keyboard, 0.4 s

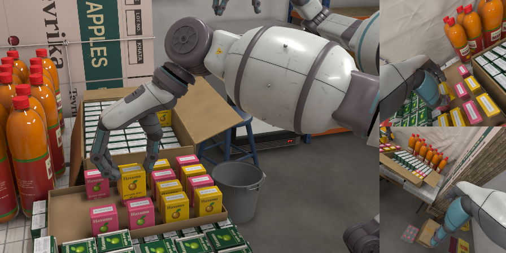R 170 195 1429, 0 100 0, -96 0 -26, 119, tips 21 -14 152, 30 130 154, 6 130 155. L -114 370 642, -3 100 0, 95 3 30, 42, tips 21 -22 153, 33 -85 154, 9 -84 155. Base. Camera 622, 0 41 91, 100 0 0

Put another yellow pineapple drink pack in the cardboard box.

L> d3 r29 w68 x15
